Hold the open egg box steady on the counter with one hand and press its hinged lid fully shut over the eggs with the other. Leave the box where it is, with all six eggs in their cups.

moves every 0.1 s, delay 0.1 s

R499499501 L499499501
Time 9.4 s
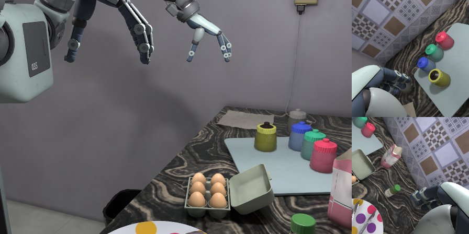C518 R473518364499600500600501499081t513490603i518589604m503590605r489590602e428452419 L518536482499600500400499500081t513510603i518411604m503411605r489410602e437457516

Le505503505
Le511506514
L499500501e516510520
Le517512520
Le517514519
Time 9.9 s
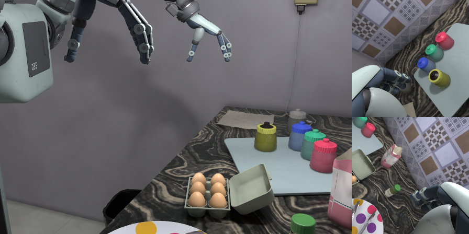C518 R474518364499600500600501499081t513490603i518589604m503590605r489590602e428452418 L518536482499600500400499500081t513510603i518411604m503411605r489410602e443461523

Le517515517
R501501502t500502501i500498501m500497500r500497500 L498501499499499499500e515514514
R509504507t500506501i500494501m500494500r500494500 L495505495496498498500e510510509
R518509513500501501500t500509501i500491501m500491500r500491500 L491511489494497497500e507507504
R527513519500502502500t500511500i500489500m500489500r500490500 L488517484492495496500
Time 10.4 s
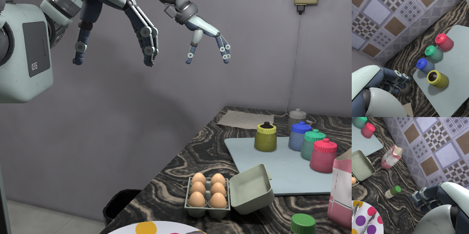C518 R476519366499600500600501499079t513493604i518585605m503586605r490586602e429452419 L517537480501600497400501498081t513510603i518411604m503411605r489410602e448466529

R534517523500502502500t500511500i500490500m500489500r500489500 L485522480490494495500
R539521526500501502500t500511500i500490500m500489500r500489500 L483526476489494494500
R542523528500501502500t500511500i500489500m500489500r500489500 L482527474489494494500
R542523528500501501500i500496500m500498500r500494500 L483528473490494495500
R542524528500502501500t500499500m500499500r500499500 L483528474490493495500
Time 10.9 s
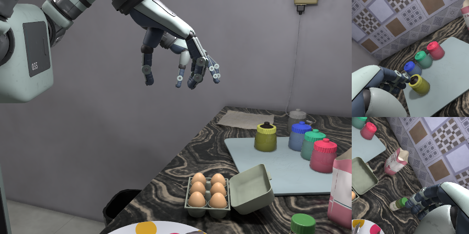C518 R496530378495600500600505496047t513510604i518568605m503569605r490569602e440460427 L509550467512597479401510487081t513510603i518411604m503411605r489410602e452470526

R541525527500502502500t500501500i500499500m500498500r500499500 L484528474489493494500
R541527527t500504500i500497500m500498500r500498500e516516504 L485529474489494494500
R540527527500501501500t501520497i500489499m500494499e513513498 L486530474490494495500
R539528526500502501500t500501500i500498500m500498500e516518497 L487531474490494495500
R538530525500502502500t500497500m500498500e521526499 L488531474490493494500
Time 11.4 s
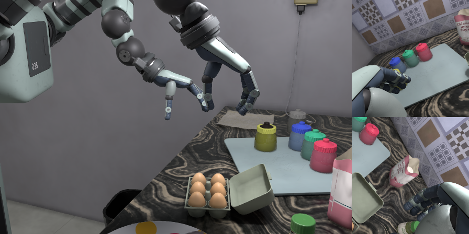C518 R519545392491600501599509493032t513520604i518563605m503566605r490567602e449468431 L502565453525590464405515473081t513510603i518411604m503411605r489410602e457479510

R537533524 L491531475489493494500e509542468
R535535523500501501500 L493532476489494494500e509548473
R530536520500502501500 L496532478490494495500e507550478
R523534515500502502500 L498528482490494494500e504548483
R515530510 L500523486490494494500e502543489
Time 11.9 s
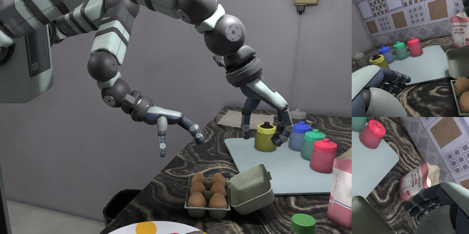C518 R539565404487599501599513490040t513513604i518565605m503565605r490567602e461486430 L499584438539577451411518458081t513510603i518411604m503411605r489410602e461506492

R508525506500501501500 L501517490492495495500e502537495
R503517503 L502511495494496497500e502526500
R500508502 L501505499
hold
L499499501
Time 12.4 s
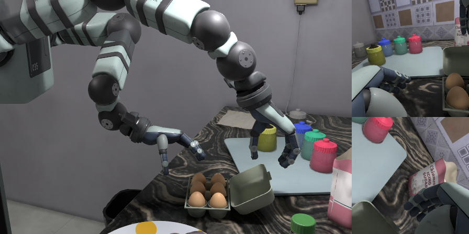C518 R541573405486599502598514489040t513513604i518565605m503565605r490567602e464492429 L501589435546571446415518451081t513510603i518411604m503411605r489410602e461517490

hold
hold
hold
R498498501 L498499502
hold
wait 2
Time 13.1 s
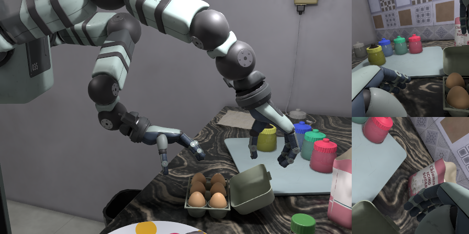C518 R541573405486599502598514489040t513513604i518565605m503565605r490567602e464492429 L500589435546571446415518451081t513510603i518411604m503411605r489410602e461517490

R498505500 L503503495e502507501
R498511499 L508507490e502513502
R498517499 L511511486e500516501
R499519499 L513511484e498515498
R499521499 L513509483e496513495
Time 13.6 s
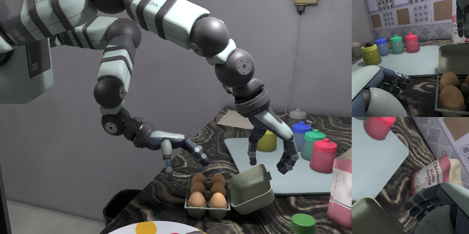C518 R541577405486599502598514489040t513513604i518565605m503565605r490567602e464494429 L504592431546571447415518451081t513510603i518411604m503411605r489410602e462521491

R498521499 L511507484t500499501i500502501m500502500r500502500e497514497
R498517500 L508504487t500496501i500505501m500505500r500505500e499512499
R499514501 L505502491r500505500e499510500
R499511501500501500500 L502500496t500494501i500505500m500505500r500505500
R498509501 Lt500493500i500505500m500505500r500505500
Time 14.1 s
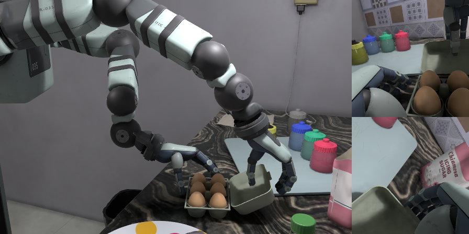C518 R541588404486599502598514489040t513513604i518565605m503565605r490567602e466501428 L509596423546571447415518451080t513507604i518416605m503414605r490414602e460528489

R495507501500500503500 Lt500494500i500505500m500505500r500505500
R491507501500500506500 L499499501t500495500i500505500m500505500r500505500
R489507502500500508500 Lt500495500i500505500m500505500r500505500
R489506502501500508500 Lt500494500i500505500m500505500r500505500
R491504502501500508500 Lt500495500i500505500m500505500r500505500
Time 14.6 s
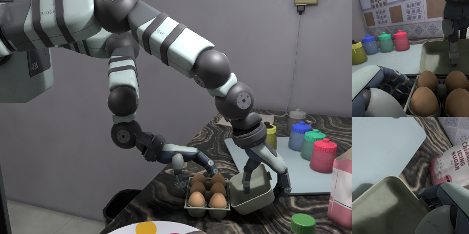C518 R538593405479598502597521488040t513513604i518565605m503565605r490567602e467503426 L510596423546571446415518451064t513499604i518423605m503421605r490421602e460528489

R493502502501500507500 Lt500495500i500505500m500505500r500505500
R495500501 Lt500499500i500501500m500505500r500505500
R497499500500500501500 Lm500505500r500505500
Li500499500m500505500r500505500
Lm500505500r500505500
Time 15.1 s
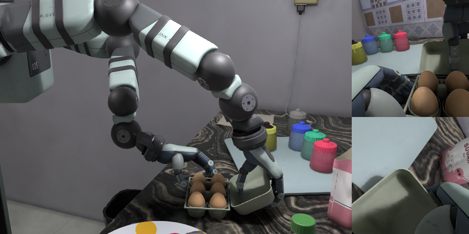C518 R535594405470595504595531489040t513513604i518566605m503565605r490567602e468505424 L510596423546571446415518451056t513496604i517425605m504430605r490430602e460528489

R499497501 Lm500505500r500505500
R498488501 Lm500505500r500505500
R498478501t500498500i500502500m500502500r500501500 Lm500505500r500505500
R495472501t500497500i500503500m500503500r500502500 Lm500505500r500505500
R491471502t500498500i500502500m500502500r500501500 Lm500505500r500505500
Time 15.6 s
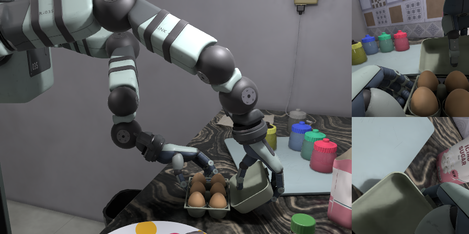C518 R535590405470595504595531489040t513513604i518566605m503566605r490567602e467502424 L510596423546571446415518451053t513496604i517424605m504436605r490436602e460528489

R488472502500500498500t500496500i500504500m500504500r500504500 Lm500505500r500505500
R485475503500500497500t500498500i500501500m500501500r500502500 Lm500505500r500505500
R481479503499500496500t500495500i500504500m500505500r500505500 Lm500505500r500505500
R478482503499500496500t500499500i500501500m500501500r500501500 Lm500505500r500506500
R476486503499500496500t500496500i500504500m500504500r500504500e486479513 Lm500505500
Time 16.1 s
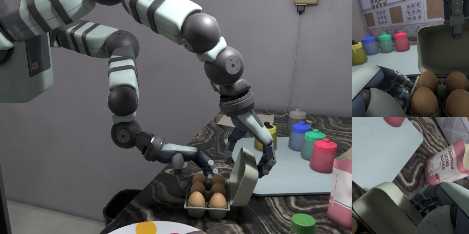C518 R527576406474597503596526488050t513508604i518571605m503571605r490571602e460487434 L510596423546571447415519451049t513496604i517424605m504445605r490440603e460528489

R476490503499500496500t500495500i500505500m500505500r500505500e486479508 Lm500505500r499506499
R476494503e488481505 Lm500505500r499507499
R477496503500500499500e490484502 Lm500505500
R478499503e491486499 Lm500505500r500506499
R478502503e491488497 Lm500505500r500506500
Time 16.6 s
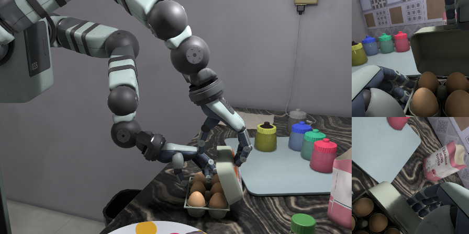C518 R516572407479598502597521488060t512503604i518576605m503576605r489576602e454478437 L510596423546571447415519451045t512496604i517424605m504451605r489444603e460528489

R479504503500500500500e493489495 Lt500496500i500502500m500501499r500500499
R480507503e495491494 Lt500491500i500505500
R481509502e497493492 Lt500490500r500499499
R482511502e499495491 Li500504500m500503499r500502500
R486511502e501498491 Lm500505499r500503500
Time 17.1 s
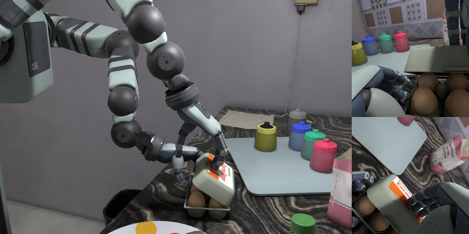C518 R505575408479598502597521488061t512503604i518576605m503576605r489576602e450471433 L510596423546571447415519451042t512493604i517426605m504451606r490443602e460528489

R489510502e502500493 Lt501493500i500504500
R492508502e502501493 Lm500505498r500502500
R494506501e502501494 Lr500503500
R496504501e502502496
R497503501
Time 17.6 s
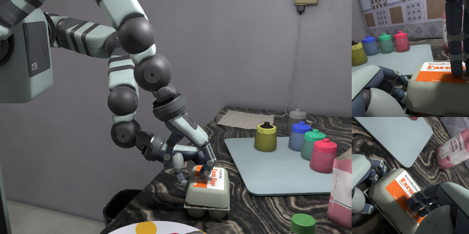C518 R500580409479598502597521488061t512503604i518576605m503576605r489576602e451471430 L510596423546571447415519451041t513493605i517427605m503453606r490444603e460528489

R498503501 Lr499501500
R499502501
hold
hold
R499495501t500497500i500503500m500503500r500503500 Lt500496500i500501500m500502499r500501500
R499489501t500494500i500508499m500508500r500506500 Lt501500500i501500500m500501500r500501500
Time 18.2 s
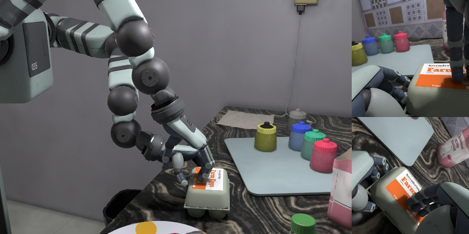C518 R500581409480598502597521488060t512503604i518576605m503576605r489576602e451471430 L510596423546571447415519451041t512493605i517428605m503453606r490444603e460528489

R498482501t500491500i500510500m500510500r500509500e490488495 Lt500501500i500499500m500499500r500499500
R495478501t500489499i500509499m500511500r500508500e486483491 Li500499500
R492473501i500506499r500507500e482480494 Lt500501500i500499500m500499500r500498500
R489470501r500505500 L498501501t500501500i500499500m500498500r500497500
R485471502 L494500506t500505500i500495500m500494500r500493500e505503508
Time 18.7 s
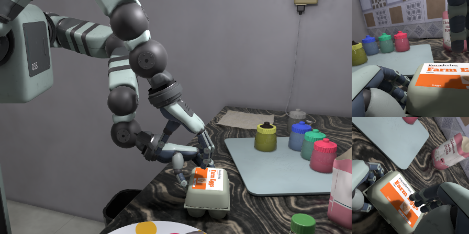C518 R498570409479598503597521488081t512490603i518586605m503589605r489588602e442462429 L509596423546571447415519451044t513495605i517426605m503451606r490443602e460528489

R483473503 L490499512t500507500i500492500m500487499r500489500e508507517
R483477503 L485495518t500508500i500493501m500485499r499482500e511512526
R483481503 L482490522t500509500i500490500m500484500r499480500e510513529
R486486502 L480482522t500509499i500493499m500480500r500482499e507517528
R489490502 L481475520m500477500r500487499e502527527
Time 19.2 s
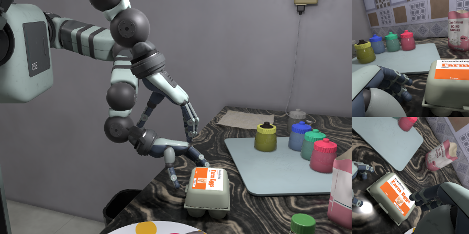C518 R490559410479598503597521488081t512489603i518587605m503590605r489590602e432455431 L504594429545571446414518452066t512504605i518416606m503436605r490425603e464533499

L484472514500501500500m500480499e494543527
R498498501 L489470511r500495500e484555525
L493473511r500496500e479551517
L495477510500499499500e481536509
L496484505r500499500e489518503
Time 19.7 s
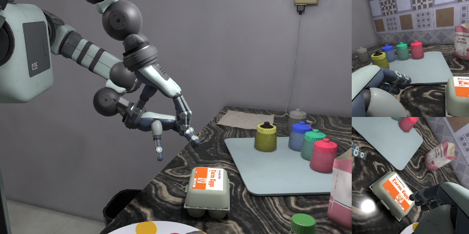C518 R488557411479598503597521488081t512489603i518587605m503590605r489590602e428453432 L497580437545571446414518452081t512510603i518413605m503411605r490411602e459556512

L497492502e496506502
Le500500501
hold
hold
hold
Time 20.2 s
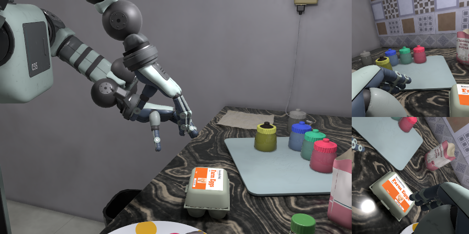C518 R488557411479598503597521488081t512489603i518587605m503590605r489590602e428453432 L496576438546571446414519452081t512510603i518413605m503410605r490410602e455561513

hold
hold
hold
hold
hold
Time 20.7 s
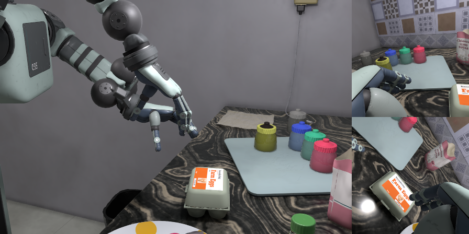C518 R488557411479598503597521488081t512489603i518587605m503590605r489590602e428453432 L496576438546571446414519452081t512510603i518413605m503410605r490410602e455561512

hold
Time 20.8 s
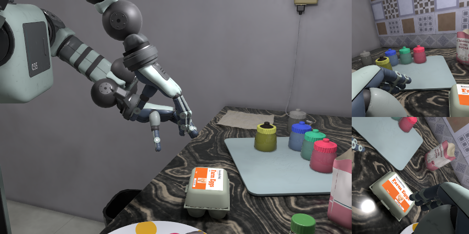C518 R488557411479598503597521488081t512489603i518587605m503590605r489590602e428453432 L496576438546571446414519452081t512510603i518413605m503410605r490410602e455561512

hold
hold
hold
hold
hold
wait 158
done
